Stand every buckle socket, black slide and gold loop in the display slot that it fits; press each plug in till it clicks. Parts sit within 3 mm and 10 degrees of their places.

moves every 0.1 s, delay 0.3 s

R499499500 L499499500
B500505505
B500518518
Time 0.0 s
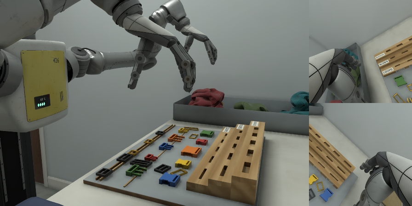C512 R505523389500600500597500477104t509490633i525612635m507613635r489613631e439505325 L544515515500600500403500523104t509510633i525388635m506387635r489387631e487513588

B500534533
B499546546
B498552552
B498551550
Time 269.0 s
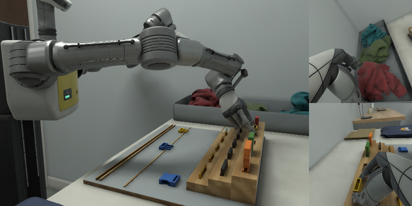C512 R580566447559576473455503411017t515526634i517570635m507548568r489547560e503504430 L536515578500600500400500502104t509510633i525388635m506387635r489387631e464513637

Rt500499500i501500500
Ri500500499
Rt500499500i500500499
Rt500499500i500501500
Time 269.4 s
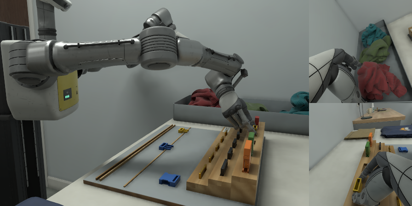C512 R580566447559576473455503411018t514526634i517571636m507548568r489547560e503504430 L536515578500600500400500502104t509510633i525388635m506387635r489387631e464513637

Rt500497499i500503500
Rt499494499i500509500m500499504r500499503
Rt499492500i500511500m500499507r500497506
Rt499495500i499508500m500498508r500497507
Rt500498500m499500507r500498507
Rm499500505r500499505
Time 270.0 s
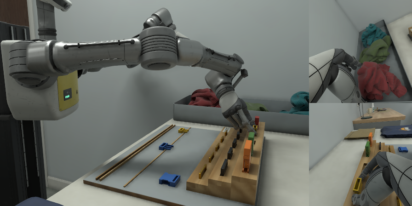C512 R580567447559576473455503411023t514522634i517575635m507548569r489547561e503504430 L536515578500600500400500502104t509510633i525388635m506387635r489387631e464513637

hold
R498498500m500500502r500500502
R497497500
R494492502
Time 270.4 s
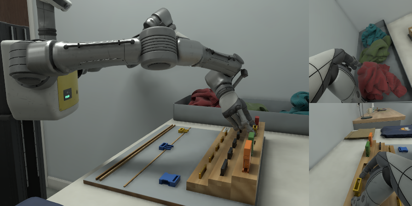C512 R580567447559576473455503411031t513518634i516583635m507547578r489543569e503504430 L536515578500600500400500502104t509510633i525388635m506387635r489387631e464513637

R490486504
R487477507e498482502
R487472509500497501500e496470505
R486475511502484507500e492464492
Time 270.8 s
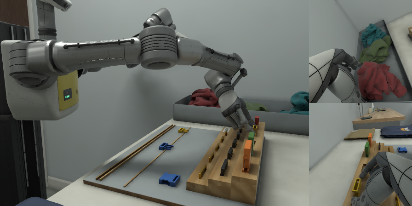C512 R579565448559576473455503411031t513518634i516583635m507547580r489543571e503503429 L536515578500600500400500502104t509510633i525388635m506387635r489387631e464513637

R485482512504471514500
R483489512503464518500
R482493514501462518500
R481495518499462518500
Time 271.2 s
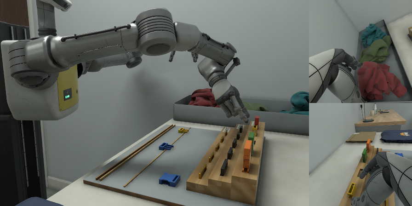C512 R574556452559578479464502407031t513518634i516583635m507547580r489543571e500491428 L536515578500600500400500502104t509510633i525388635m506387635r489387631e464513637

R481496522497462518500
R480499524494463517500e495498488
R478502524492463516500e498501493
R477504525490463515500
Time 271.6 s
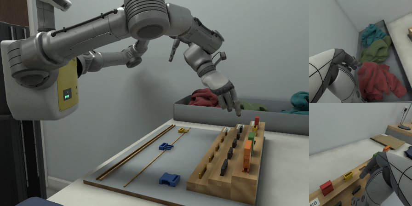C512 R566553460540591507517500401031t513518634i516583635m507547580r489543571e495482415 L536515577500600500400500502104t509510633i525388635m506387635r489387631e464513637

R477505526489464513500
R476506528487464511500
R476508528485463509500
R476509528484463507500
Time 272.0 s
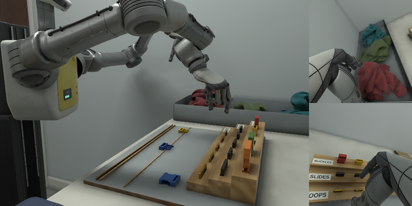C512 R556554471512599509566499425031t513518634i516583635m507547580r489543571e493480412 L536515578500600500400500502104t509510633i525388635m506387635r489387631e464513637

R475510527484464505500
R474512527484464502500
R475513525483464500500
R476514524483463497500
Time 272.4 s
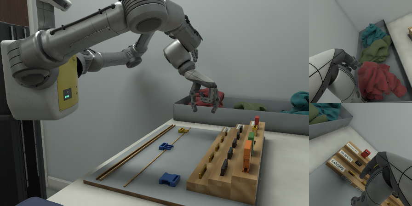C512 R545558482499599489595498470031t513518634i516583635m507547580r489543571e494479417 L536515578500600500400500502104t509510633i525388635m506387635r489387631e464513637

R476515522483463495500
R477516519484463493500
R479516516485462490500
R482518512487462488500
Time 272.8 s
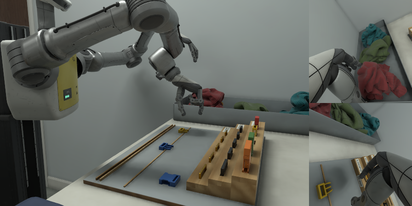C512 R536563492511593466597497524031t513518634i516583635m507547580r489543571e495477425 L536515578500600500400500502104t509510633i525388635m506387635r489387631e464513637

R485518508489463487500
R489516504492471489500
R493513502495480492500
R496508501498490496500
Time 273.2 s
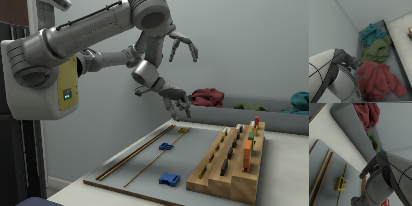C512 R528570499545580461569496572031t513518634i516583635m507547580r489543571e496475432 L535515578500600500400500502104t509510633i525388635m506387635r489387631e464513637

hold
R499499499
hold
hold
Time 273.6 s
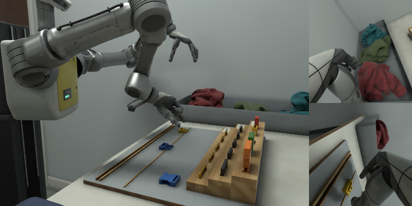C512 R526575501565571473542496591031t513518634i516583635m507547580r489543571e497478431 L536515578500600500400500502104t509510633i525388635m506387635r489387631e464513637

hold
R500508499
R500516498501500500500
R500516498
R499511499
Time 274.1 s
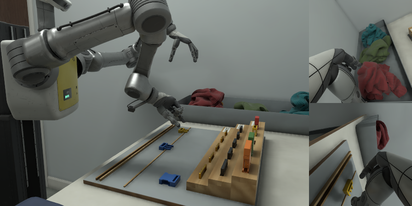C512 R526576501565571473542496591031t513518634i516583635m507547580r489543571e497478431 L536515578500600500400500502104t509510633i525388635m506387635r489387631e464513637

R498505499
R498502499
hold
hold
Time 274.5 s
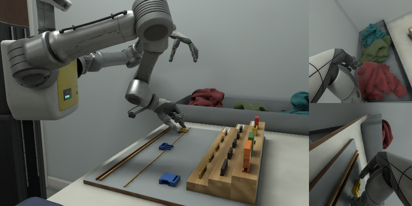C512 R526582501565571473542495591031t513518634i516583635m507547580r489543571e499484432 L536515578500600500400500502104t509510633i525388635m506387635r489387631e464513637

Rt500501500i500499500
Rt500504500i500495500
hold
Ri500496500
Rt500503500i500496500
Rt500503500i500496500
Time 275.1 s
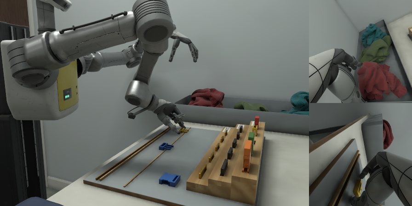C512 R526582501565571473542495591030t513518634i516582635m507547580r489543571e499484432 L536515578500600500400500502104t509510633i525388635m506387635r489387631e464513637

Ri500496500
Rt501504500i500496500
Ri500496500
Rt501504500i500496500
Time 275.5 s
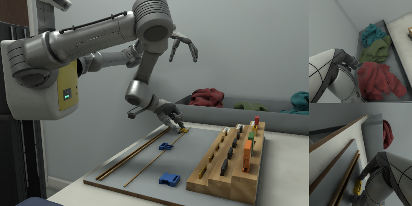C512 R526582501565571473542495591024t514521634i516577635m507547580r489543571e499484432 L536515578500600500400500502104t509510633i525388635m506387635r489387631e464513637

Rt501504500i500495500
Rt501504500i500495500
Rt501507499i501493498
Rt502523494i503479493m500500497r500500497
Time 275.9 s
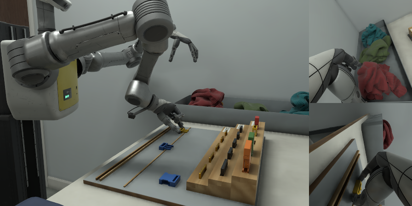C512 R526582501565571473542495591020t514523634i516573635m507547580r489543571e499484432 L536515578500600500400500502104t509510633i525388635m506387635r489387631e464513637

Rt503531490i505472489
Rt502527492i503478492m500500496r500500497
R500497499t503530491i504474490m500500497r500500497
R502486497t503533489i503470487m500500497r500500497
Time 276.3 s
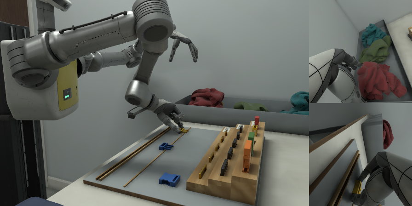C512 R526582501565571473542495591018t514524634i517569635m507547579r489543571e499484432 L536515578500600500400500502104t509510633i525388635m506387635r489387631e464513637

R506471493501504501500t502526492i502477491m500500497r500500497
R511466489504517507500t502519495i498483494m500500497r500501497
R515469488509530513500t502520495i502482494m500500497r500501497
R519472486512536515500t502520495m500500497r500501497
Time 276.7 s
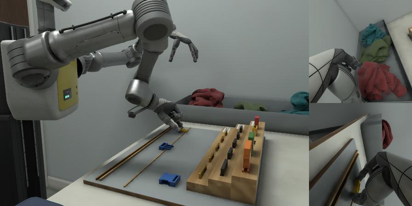C512 R526581501565571473542495591016t515526634i521569635m507547575r489543567e498482431 L536515578500600500400500502104t509510633i525388635m506387635r489387631e464513637

R522473482514538514500t503525493i504477492m500500497r500501497
R524474477516538511500t503524493i503478492m500501497
R524476474517537509500t502518495i501483494r500501498
R525478472518536506500t502518495m500501499r500502499
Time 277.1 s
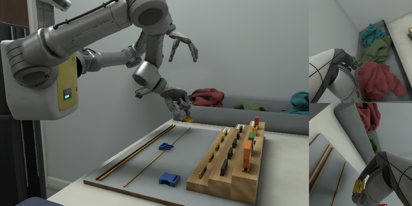C512 R532568495542583462572496569017t515526634i517570635m507547571r489544563e494473427 L535515578500600500400500502104t509510633i525388635m506387635r489387631e464513637

R526479471518536504500t502518495m500501499
R526481470518536501500t502518496
R525483470518536499500t502521495i503481494
R524485469517536497500t503525493i504477492e497504488
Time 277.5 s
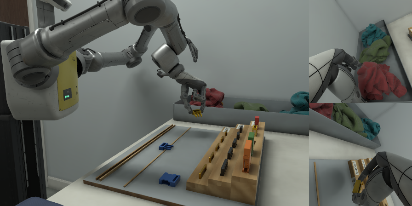C512 R542558486509595471598497520017t515526634i516570635m507548568r489546560e492473418 L536515578500600500400500502104t509510633i525388635m506387635r489387631e464513637

R524486468517537494500t504529491i505474490e497503490
R524488469515537491500t504533488i506470487
R523490470514537490500t504536486i505466484
R521493472513537487500t505539484i506463482
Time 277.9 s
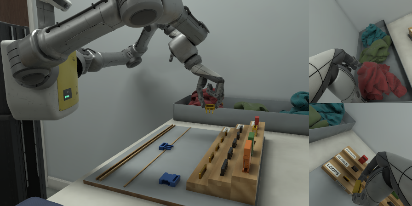C512 R553551475499600496594500467018t515526634i516570635m507549567r489547560e491475410 L536515578500600500400500502104t509510633i525388635m506387635r489387631e464513637

R520495473511537485500t505539484
R518498475508538484500t505539484
R517500478506539483500t505538484
R515503481503539481500t505538484
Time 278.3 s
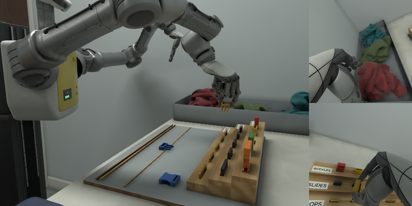C512 R564547463516598515563501422016t515527634i518570635m507549567r489547560e490477407 L536515578500600500400500502104t509510633i525388635m506387635r489387631e464513637

R514506484501539480500t505538484
R512509489498540480500t505538484
R509512492495538482500t505538484
R506515496495528486500t505538484
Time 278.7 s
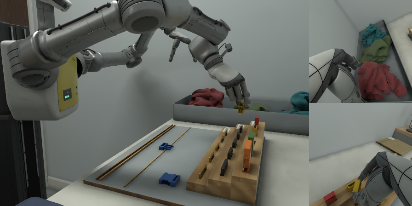C512 R573547453546588507512502401016t515527634i518570635m507549567r489547560e493480412 L536515578500600500400500502104t509510633i525388635m506387635r489387631e464513637

R503516497496517491500t505538484
R500510497498508496500t505538484
Rt504535487i505465484
Rt504528491i504472489m500500499r500500499
